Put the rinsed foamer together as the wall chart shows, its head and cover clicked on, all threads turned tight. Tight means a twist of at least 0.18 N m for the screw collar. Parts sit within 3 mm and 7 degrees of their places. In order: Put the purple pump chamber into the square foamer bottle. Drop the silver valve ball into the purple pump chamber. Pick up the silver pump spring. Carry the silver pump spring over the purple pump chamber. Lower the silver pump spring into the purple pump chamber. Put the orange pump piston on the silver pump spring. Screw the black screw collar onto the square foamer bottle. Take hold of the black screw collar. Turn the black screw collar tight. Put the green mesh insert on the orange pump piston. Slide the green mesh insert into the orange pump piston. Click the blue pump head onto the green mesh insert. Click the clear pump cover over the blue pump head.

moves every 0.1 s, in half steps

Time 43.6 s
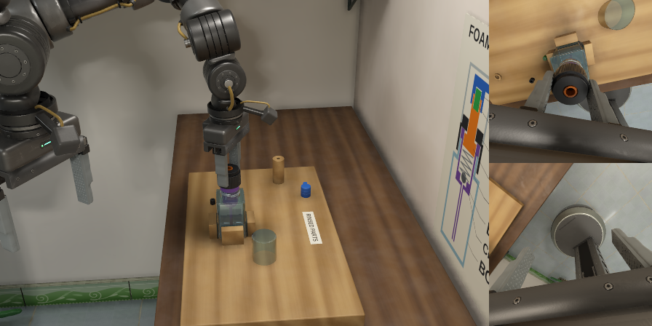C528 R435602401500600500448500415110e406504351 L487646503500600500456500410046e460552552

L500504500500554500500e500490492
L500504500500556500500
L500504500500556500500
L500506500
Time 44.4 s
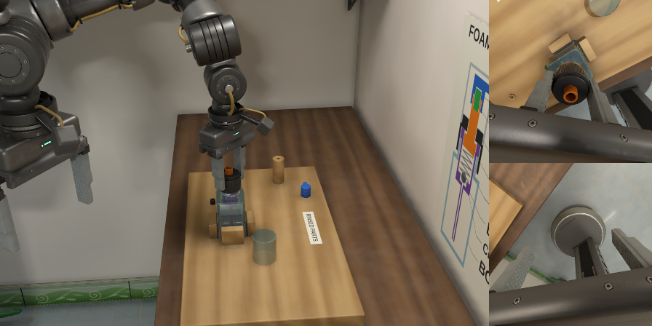C528 R435602401500600500448500415110e406504351 L487648503500600500433500426046e461553552

L500504500500444500500e501508504
L500504500500444500500
L500504500500446500500
L500506500500456500500
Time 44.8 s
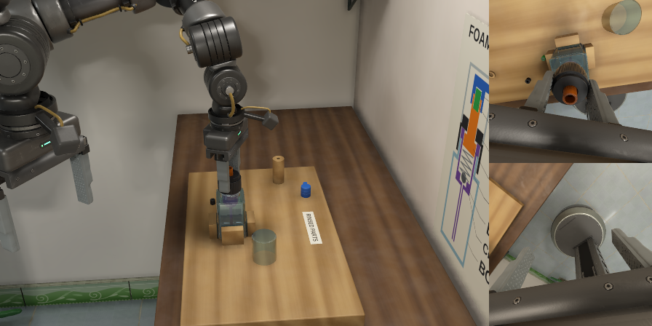C528 R435602401500600500448500415110e406504351 L487649503500600500466500406046e461555552

L500510500
L500508500500492500500
hold
hold
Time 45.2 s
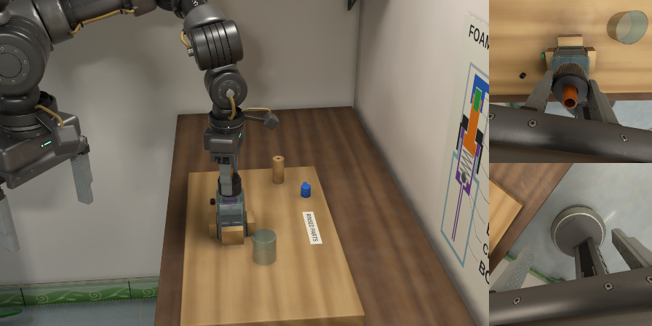C528 R435602401500600500448500415110e406504351 L487650503500600500481500402046e461556552

hold
L500502500500544500500e499488496
L500502500500588500500
L498502501500614500500
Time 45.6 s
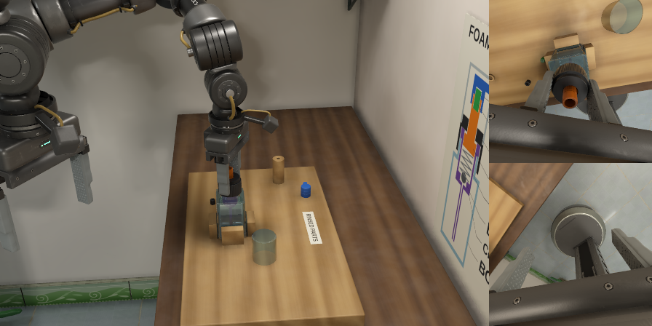C528 R435602401500600500448500415110e406504351 L487650503500600500455500411046e461555552

L500502500500618500500e498482492
L500502500500616500500
L500502500500616500500
L500502500500616500500
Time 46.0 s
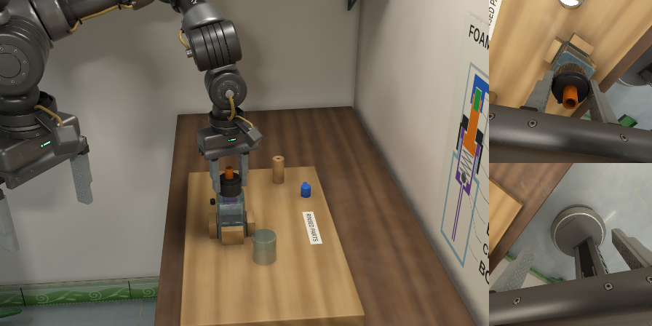C528 R435602401500600500448500415110e406504351 L487650503500600500408500461046e461552550

L500502500500616500500e501502498
L500502500500616500500
L500502500500618500500
L500502500500618500500e501504502
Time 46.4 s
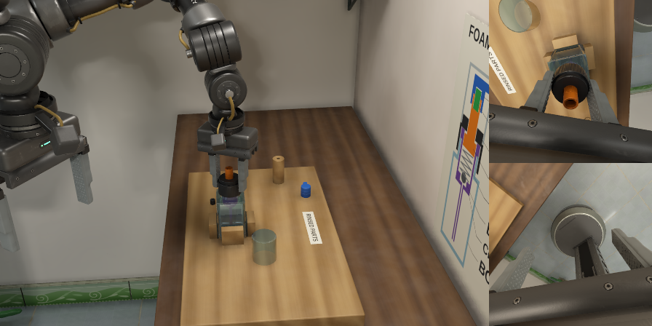C528 R435602401500600500448500415110e406504351 L487651503500600500412500547046e461551550

L500502500500616500500
L500502500500616500500
L500502500500616500500e501502502
L500502500500618500500
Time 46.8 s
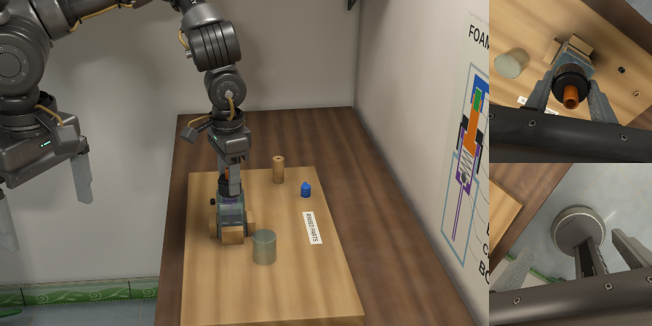C528 R435602401500600500448500415110e406504351 L487651503500600500472500596046e461551550

L500502500500616500500
L500502500500616500500e501504502
L500502500500618500500
L500502500501618502500
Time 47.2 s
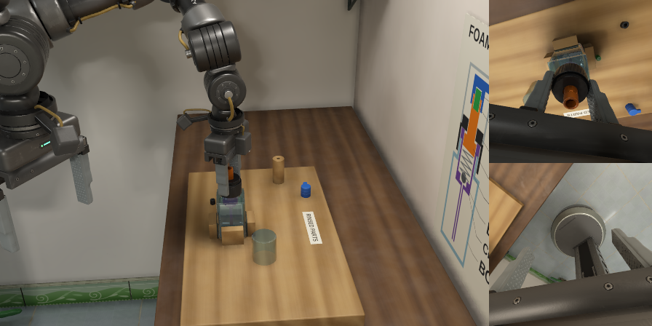C528 R435602401500600500448500415110e406504351 L487651503500600500549500587046e461551550

L500502500500618500500e500500500
L500502500500616500500
L500502500500616500500
L500502500501616502500e501498496
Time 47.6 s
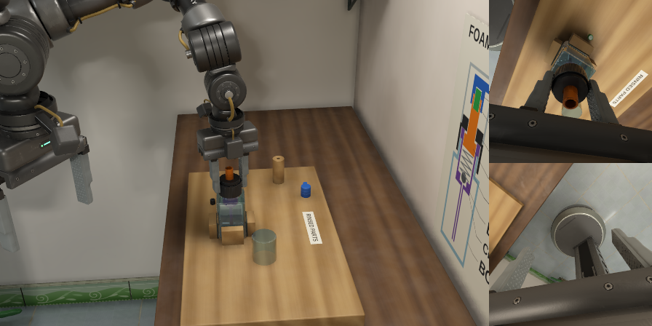C528 R435602401500600500448500415110e406504351 L487651503500600500594500535046e461550550

L500502500500618500500e501510504
L498502501500616500500
L498502501500618500500
L498502501501616502500
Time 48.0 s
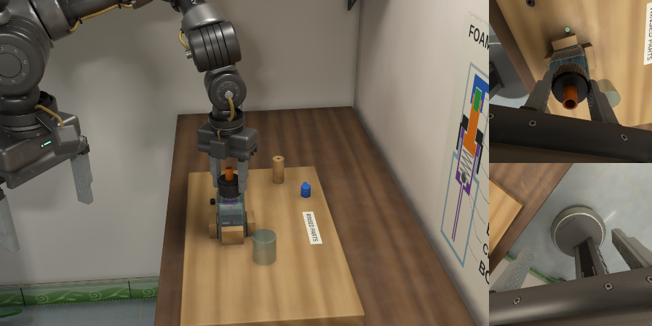C528 R435602401500600500448500415110e406504351 L487651503500600500591500457046e461551550

L498502501501608502510
L498502501500572500508
L498502501500532500500
hold
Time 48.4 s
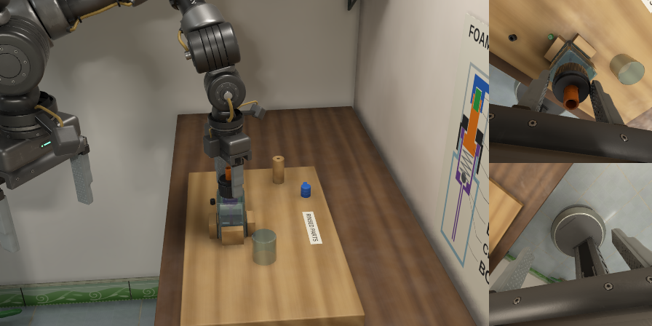C528 R435602401500600500448500415110e406504351 L487651503500600500549500413056e461549549

L502498499500492500500
L500498500500452500500
L500500500500410500500
L500500500500384500500e502514508
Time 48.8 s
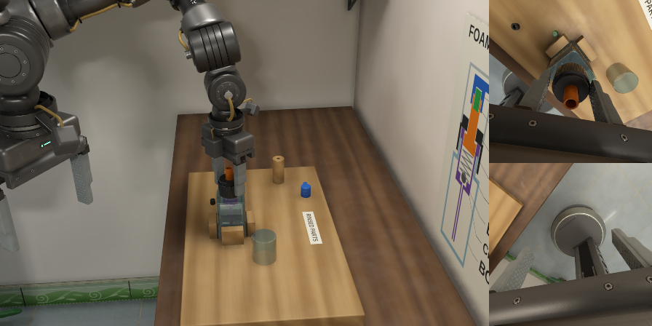C528 R435602401500600500448500415110e406504351 L487651503500600500572500430054e461550550

L500500500500376500500
L500500500500378500500
L500500500500376500500
L500500500500376500500e502516506
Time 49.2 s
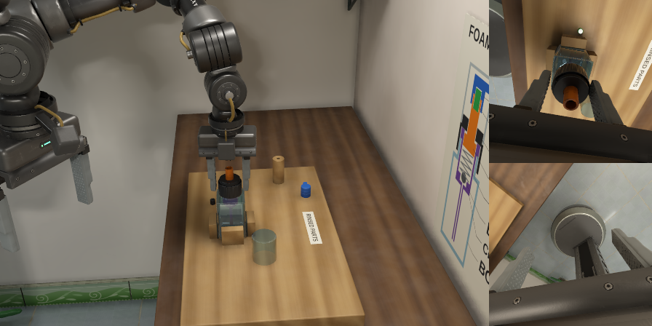C528 R435602401500600500448500415110e406504351 L487651503500600500600500507054e461554551

L500500500500378500500
L498500501500376500500
L500500500500376500500
L500500500500378500500e501512504
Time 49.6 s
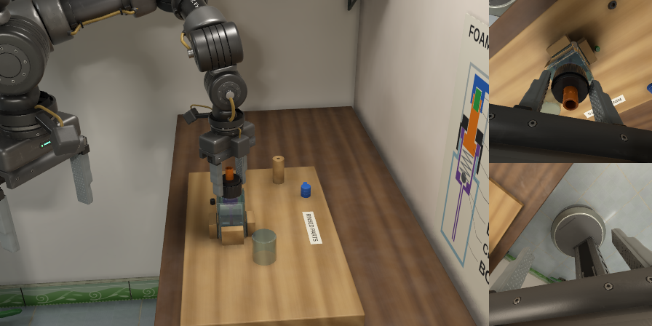C528 R435602401500600500448500415110e406504351 L487651503500600500569500572054e462558553

L500500500500380500500
L499498498500378500500
L500500500500378500500e500500500
L500500500500376500500
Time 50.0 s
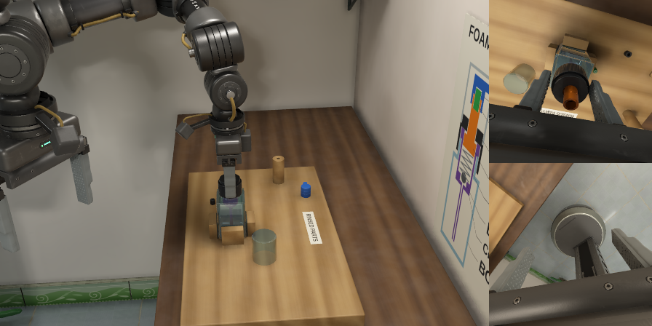C528 R435602401500600500448500415110e406504351 L487651503500600500483500599054e462559554

L500500500500378500500e500500500
L498500501500378500500e499494498
L500500500500384500500
L500500500500422500500e499494498
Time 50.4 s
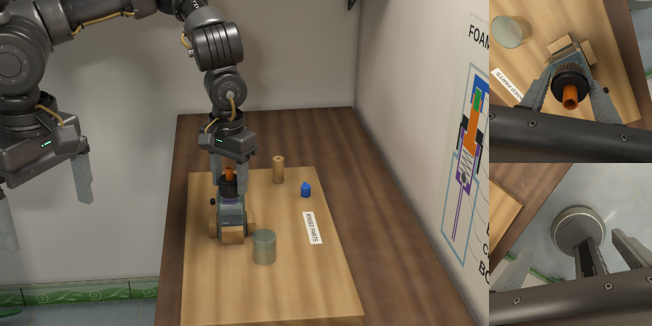C528 R435602401500600500448500415110e406504351 L487651503500600500416500555054e462559553

L500500500
hold
hold
hold
L500500500500500500486
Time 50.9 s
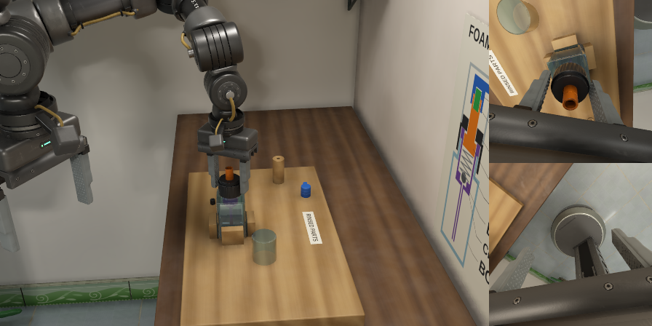C528 R435602401500600500448500415110e406504351 L487651503500600500409500542054e462558553

hold
hold
hold
hold
hold
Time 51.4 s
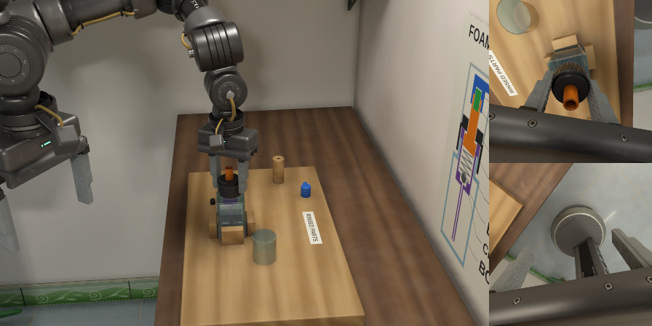C528 R435602401500600500448500415110e406504351 L487651503500600500409500542047e462558553

L500500500500526500500
L500500500500570500500
L498500501500604500500
L498500501500618500500
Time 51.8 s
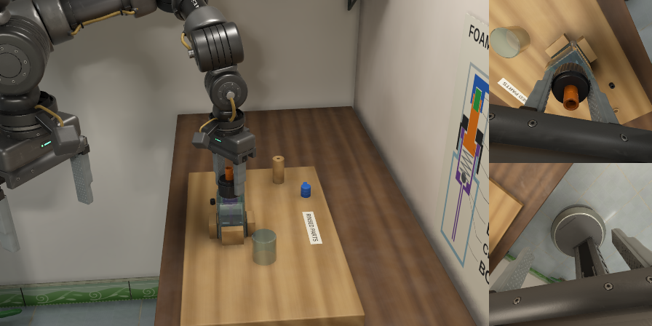C528 R435602401500600500448500415110e406504351 L487651503500600500440500580047e462557553

L498500501500622500500e499480490
L498500501500622500500
L498500501500622500500
L498500501500622500500
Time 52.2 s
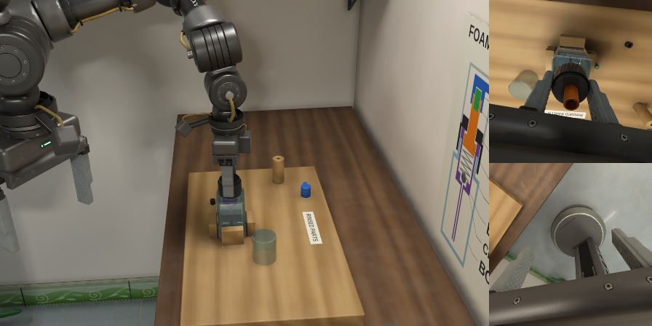C528 R435602401500600500448500415110e406504351 L487651503500600500509500600047e461554551

L500500500500624500500e499480488
L500500500500622500500
L498500501500622500500e499498498
L498500501500624500500
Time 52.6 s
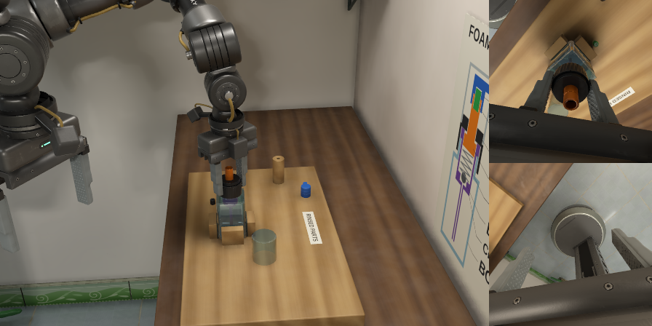C528 R435602401500600500448500415110e406504351 L487651503500600500580500560047e461551550

L498500501500622500500e500502500
L500500500501622502500e502504499
L500500500500622500500
L500500500500624500500
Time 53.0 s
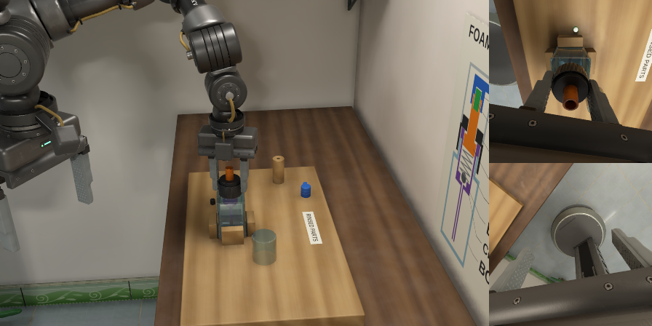C528 R435602401500600500448500415110e406504351 L487652503500600500596500471047e461552550

L498500501500624500500e500500500
L498500501502622499500
L500500500501598502510
L500500500501554502507
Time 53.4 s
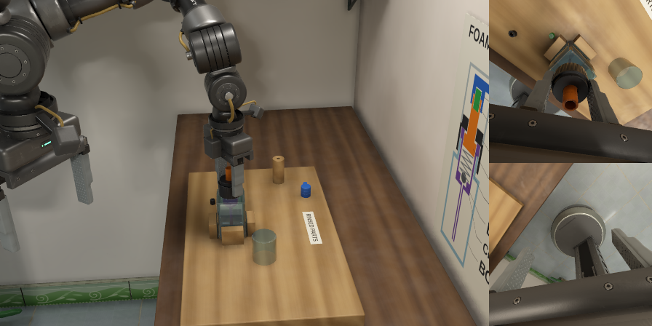C528 R435602401500600500448500415110e406504351 L487652503500600500555500417047e461551550

hold
hold
L500500500500476500500
L500500500500436500500
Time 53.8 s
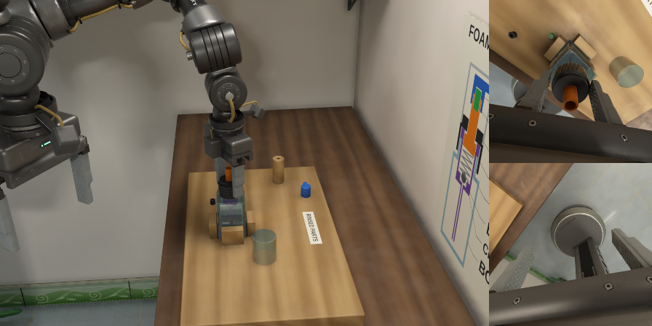C528 R435602401500600500448500415110e406504351 L487652503500600500553500415054e461551549

L500500500500404500500
L500500500500390500500
L498500501500386500500
L500500500500386500500
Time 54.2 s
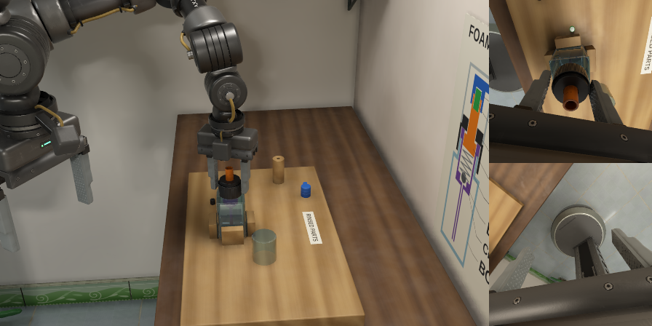C528 R435602401500600500448500415110e406504351 L487652503500600500598500479054e461555551

L500500500500388500500
L500500500502388499500e501510504
L500500500500390500500
L500500500500390500500
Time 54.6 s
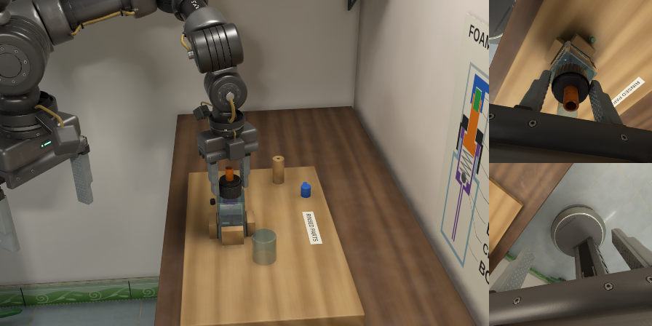C528 R435602401500600500448500415110e406504351 L487652503500600500585500553054e462557552

L500500500500386500500
L500500500500388500500
L500500500500388500500e499494498
L500498500500388500500
